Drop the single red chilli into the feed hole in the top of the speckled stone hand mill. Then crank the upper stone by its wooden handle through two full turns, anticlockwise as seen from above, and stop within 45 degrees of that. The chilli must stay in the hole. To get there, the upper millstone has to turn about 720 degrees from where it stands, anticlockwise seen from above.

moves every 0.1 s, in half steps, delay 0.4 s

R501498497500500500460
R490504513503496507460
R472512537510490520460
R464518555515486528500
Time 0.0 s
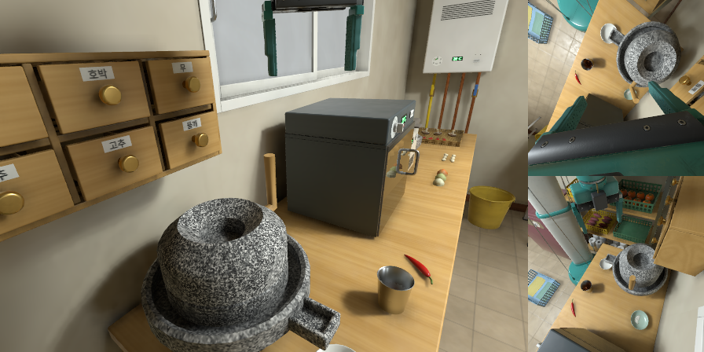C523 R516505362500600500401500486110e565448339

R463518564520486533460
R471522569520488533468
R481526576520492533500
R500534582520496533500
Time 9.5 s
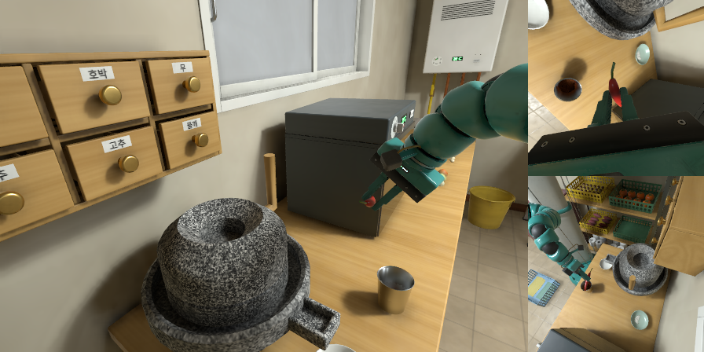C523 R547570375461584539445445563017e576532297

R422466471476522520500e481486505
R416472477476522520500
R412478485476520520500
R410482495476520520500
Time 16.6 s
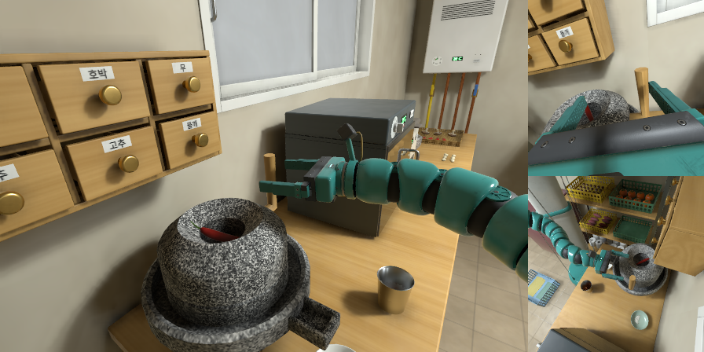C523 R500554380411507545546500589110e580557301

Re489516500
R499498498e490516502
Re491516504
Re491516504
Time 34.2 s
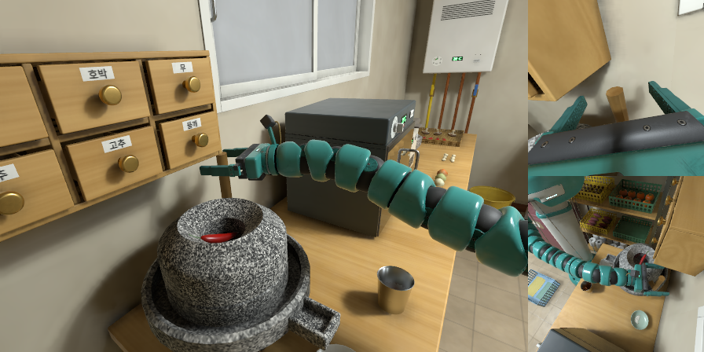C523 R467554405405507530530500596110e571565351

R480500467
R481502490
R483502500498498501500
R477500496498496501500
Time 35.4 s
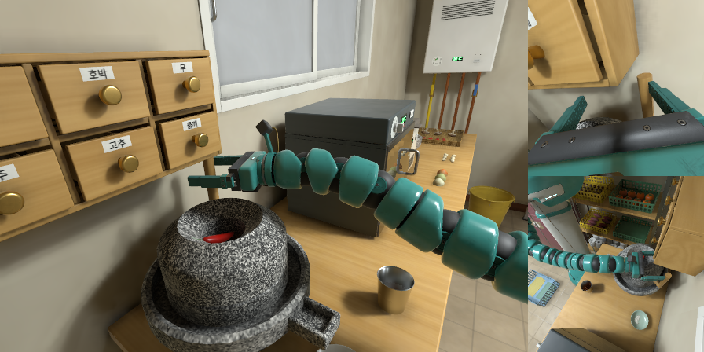C523 R460553389403505525525502597110e566568344

R446496440493486509500
R454496437494488507500
R466498447497490503500
R483502464500494500500
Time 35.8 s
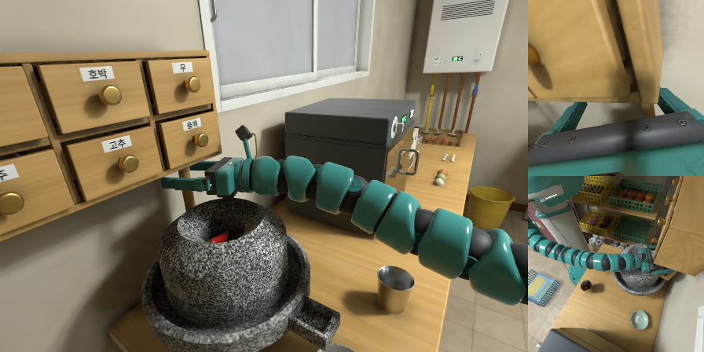C523 R447552382401497516516511598110e554567341

R509504484506504498500
R523504498511514496500
R519500505517524495500e521502483
R503496497521526494500
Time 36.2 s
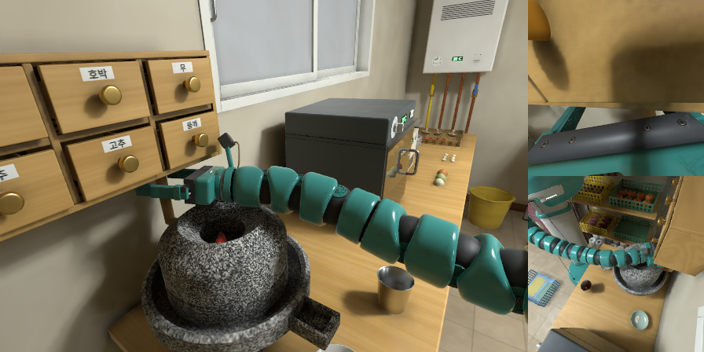C523 R439551374401493512510515598110e549567337

R485498484522526491500
R481504484522526489500
R482510492521526487500
R487506505517522489500
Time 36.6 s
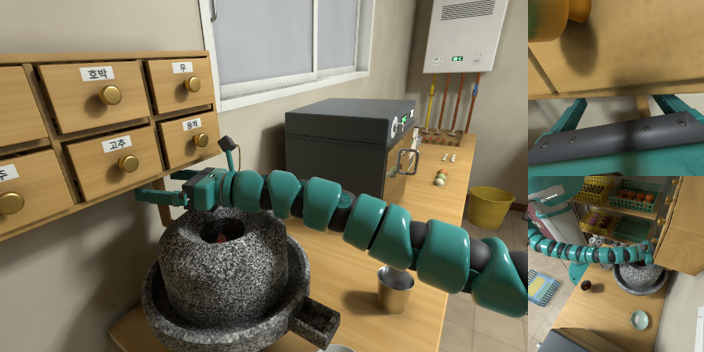C523 R441552373403495523523505597110e553566334

R489498511509514494500
R486496508
R484498504
R487498501
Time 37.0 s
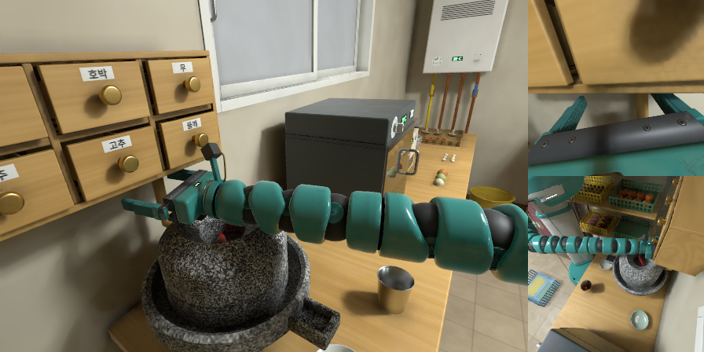C523 R437554372408497539539488591110e548552327

R491498495
R494498490500498500500
R492498484
R489498477499494498500
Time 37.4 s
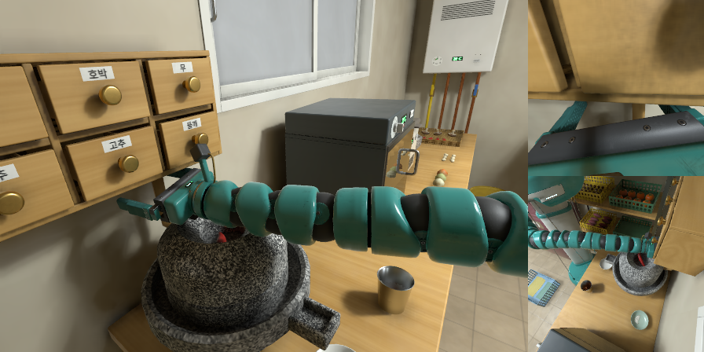C523 R435553374410497543543486589110e545552326

R484498465497490499500
R483498457496486500500
R483498446492480501500
R485498435490474502500
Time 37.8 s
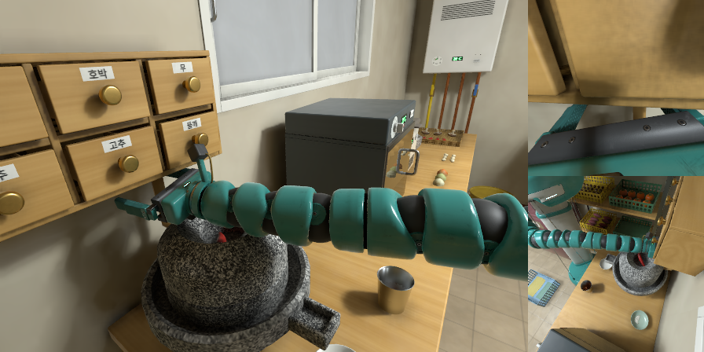C523 R434553374410497543543487589110e544551325

R489498423488470503500
R493498410488468503500
R498500402489468500500
R505502397493470498500
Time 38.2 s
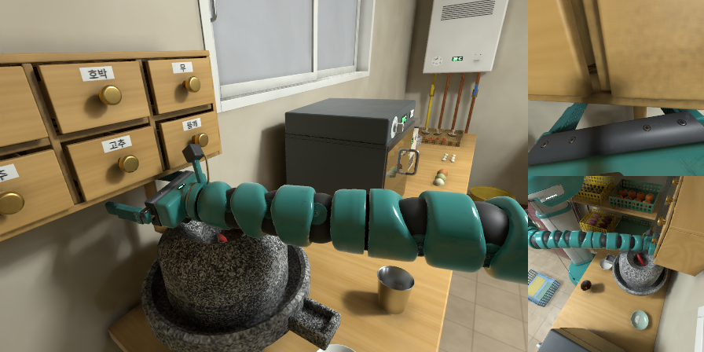C523 R432553366406498535535491593110e545554325

R513504398497474497500
R516504410497478499500
R508502443
hold
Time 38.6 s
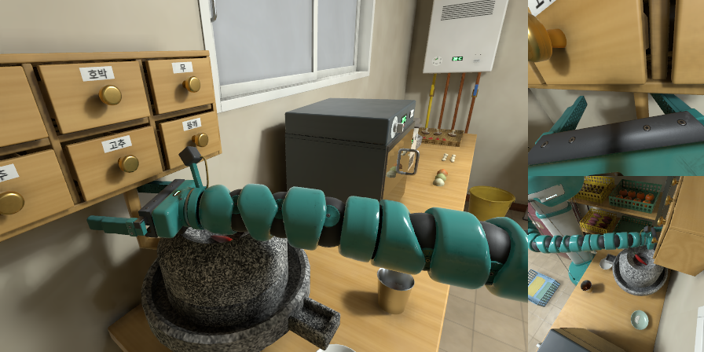C523 R432552351401500516516499599110e549559325

R494500485
hold
hold
R494498502
